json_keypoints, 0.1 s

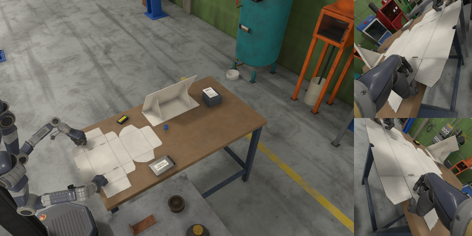R 408 -183 801, 14 14 -98, 67 71 20, 12, tips 14 27 107, 17 65 108, 6 43 74, -10 40 66, -21 40 60. L 400 200 802, 15 -13 -98, -71 68 -20, 13, tips 15 -26 108, 17 -66 108, 6 -44 74, -10 -41 66, -21 -39 60. Base. Camera 419 -1184 2186, 34 64 -69, 86 -50 -4
{"right": {"points": [390.9, -200.2, 918.2, 397.2, -194.5, 797.4, 418.8, -171.7, 803.9], "thumb": [14.3, 27.2, 107.0], "index": [17.4, 65.3, 107.9], "middle": [6.2, 43.4, 74.2], "ring": [-9.8, 40.3, 66.2], "little": [-20.8, 39.5, 59.5]}, "left": {"points": [381.6, 215.6, 919.3, 387.8, 211.1, 798.3, 411.5, 188.5, 805.0], "thumb": [14.7, -26.2, 107.5], "index": [17.3, -65.8, 107.9], "middle": [6.2, -43.6, 74.4], "ring": [-9.7, -40.6, 66.2], "little": [-21.1, -39.1, 59.8]}, "base": [0.0, 0.0, 0.000]}

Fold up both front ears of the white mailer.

{"right": {"points": [391.4, -195.5, 924.3, 397.5, -188.6, 803.6, 419.3, -165.5, 810.4], "thumb": [18.3, 27.2, 108.0], "index": [17.0, 65.3, 107.8], "middle": [6.1, 43.5, 75.0], "ring": [-9.8, 40.4, 66.7], "little": [-20.5, 39.5, 59.5]}, "left": {"points": [382.6, 211.2, 928.4, 389.5, 205.1, 807.7, 412.1, 183.6, 814.3], "thumb": [17.8, -28.3, 107.0], "index": [17.1, -65.8, 107.9], "middle": [6.2, -43.7, 74.4], "ring": [-9.7, -40.6, 66.7], "little": [-20.6, -38.7, 59.8]}, "base": [0.0, -0.1, 0.000]}
